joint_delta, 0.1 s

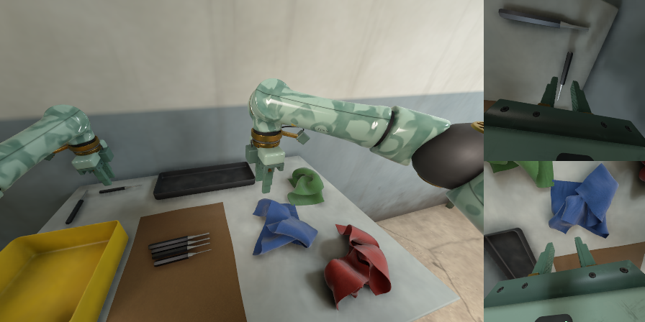R joints 118 16 -88 80 141 -120 0, 569 -56 964, 1 -1 -100, -97 -26 -1, 40. L joints 99 46 -64 55 111 -118 -28, 664 455 904, 14 4 -99, 95 29 14, 26. Torso joints 190. Base. Head 0 32. Camera 226 0 1244, 85 0 -52, 0 -100 0

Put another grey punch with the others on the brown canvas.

R500500500500501500500500 L483488503470471530466500 E499500
